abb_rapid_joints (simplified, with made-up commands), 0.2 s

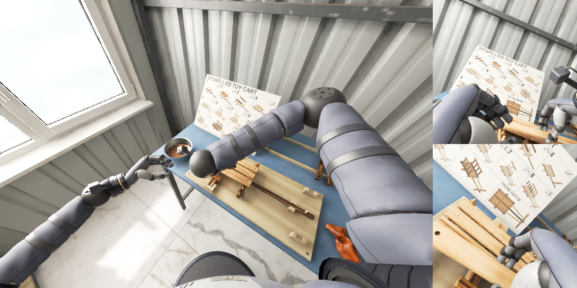R joints 95 14 -113 116 61 -104 142, 452 -73 88, 5 -10 -99, 77 -63 10, 27, tips 15 25 124, 24 67 126, 6 67 125, -10 42 56, -22 42 51. L joints 2 54 -23 113 141 -29 -32, 442 131 134, -7 -95 -32, -90 19 -38, 20, tips 15 -29 124, 21 -64 126, 4 -64 125, -12 -65 122, -28 -67 110. Torso joints 667. Base. Camera 130 -8 579, 68 -8 -73, -11 -99 0
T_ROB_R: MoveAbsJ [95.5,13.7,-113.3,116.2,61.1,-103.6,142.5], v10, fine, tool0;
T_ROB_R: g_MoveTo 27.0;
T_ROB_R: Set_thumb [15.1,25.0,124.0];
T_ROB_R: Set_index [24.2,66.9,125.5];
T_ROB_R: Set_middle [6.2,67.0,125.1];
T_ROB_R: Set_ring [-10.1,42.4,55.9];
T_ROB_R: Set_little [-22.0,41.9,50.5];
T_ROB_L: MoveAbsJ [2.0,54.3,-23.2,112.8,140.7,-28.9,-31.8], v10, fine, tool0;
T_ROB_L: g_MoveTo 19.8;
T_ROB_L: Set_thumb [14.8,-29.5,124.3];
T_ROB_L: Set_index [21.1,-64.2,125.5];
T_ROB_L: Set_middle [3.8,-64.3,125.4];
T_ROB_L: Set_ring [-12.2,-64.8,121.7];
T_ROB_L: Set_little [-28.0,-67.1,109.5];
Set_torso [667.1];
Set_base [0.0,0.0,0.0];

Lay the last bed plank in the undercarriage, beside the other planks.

T_ROB_R: MoveAbsJ [95.1,9.9,-114.5,113.4,63.0,-103.3,145.9], v100, fine, tool0;
T_ROB_R: g_MoveTo 12.0;
T_ROB_R: Set_thumb [15.9,36.3,121.4];
T_ROB_R: Set_index [22.7,60.4,123.5];
T_ROB_R: Set_middle [5.5,61.4,123.2];
T_ROB_R: Set_ring [-10.6,41.9,56.5];
T_ROB_R: Set_little [-21.6,41.9,50.4];
T_ROB_L: MoveAbsJ [2.1,54.2,-23.3,112.8,140.6,-28.7,-31.8], v10, fine, tool0;
T_ROB_L: g_MoveTo 20.1;
T_ROB_L: Set_thumb [14.6,-28.8,124.8];
T_ROB_L: Set_index [21.1,-64.0,125.8];
T_ROB_L: Set_middle [3.8,-64.3,125.7];
T_ROB_L: Set_little [-27.9,-67.0,109.5];
